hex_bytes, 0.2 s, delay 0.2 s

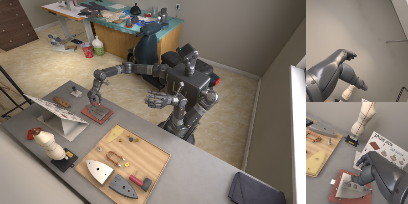R -405 884 779, 9 99 -13, -64 -5 -77, 20, tips 15 22 124, 15 71 125, 7 43 74, -10 40 66, -21 39 59. L -5 580 583, -97 -16 17, 7 49 87, 96, tips 15 12 123, 21 -106 124, 4 -106 125, -13 -107 122, -28 -104 102. Base. Camera 1088, 2 74 67, 100 -3 0

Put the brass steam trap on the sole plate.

9BB80996279A8D68EFDA78007CA80A7F684080A7F380080D7F47FE804800800800800800800800800800000800800800800800800800800800800800800800800800800800800
